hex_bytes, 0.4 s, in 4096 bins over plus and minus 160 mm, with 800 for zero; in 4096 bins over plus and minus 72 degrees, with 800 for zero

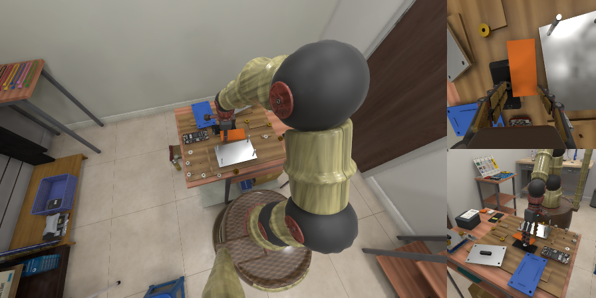R 6 715 484, -1 99 16, 9 16 -98, 72. Camera 761, 0 88 47, 100 0 0

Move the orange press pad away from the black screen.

83D8077D47FF8007F9748
